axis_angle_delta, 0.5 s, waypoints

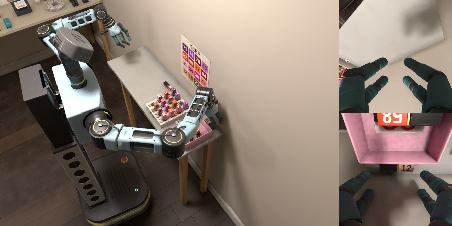R 600 -192 65, 27 4 -96, -14 99 0, 82, tips 19 -49 131, 19 49 131, -19 49 131, -19 -49 131. L 375 430 188, 41 -23 -88, 48 88 0, 26, tips 19 21 131, 19 -21 131, -19 -21 131, -19 21 131. Base. Camera 76 -933 1228, 23 58 -78, 91 -42 -4

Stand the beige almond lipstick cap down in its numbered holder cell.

right position: 0.4 0.3 -4.0; rotation: -0.06 -0.18 -0.98 1.8; thumb: 0.0 0.0 0.0; index: 0.0 0.0 0.0; middle: 0.0 0.0 0.0; ring: 0.0 0.0 0.0
left position: 0.0 0.0 0.0; gripper: 2.7; index: 0.0 0.0 0.0; middle: 0.0 0.0 0.0; ring: 0.0 0.0 0.0
base: 0.0 0.0 0.0
